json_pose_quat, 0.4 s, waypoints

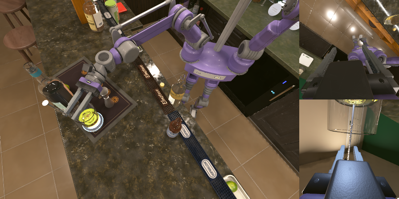R 766 -560 1256, 99 -12 -9, 12 99 0, 26. L 348 204 1395, 0 0 -100, 0 -100 0, 80. Camera 871 -255 1734, -45 -12 -89, -29 96 2
{"right": {"position": [0.766, -0.560, 1.256], "rotation": [0.674, 0.046, 0.737, -0.041], "gripper": 0.026}, "left": {"position": [0.348, 0.204, 1.395], "rotation": [0.000, -1.000, 0.000, -0.001], "gripper": 0.080}}

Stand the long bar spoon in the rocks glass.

{"right": {"position": [0.766, -0.561, 1.256], "gripper": 0.040}}
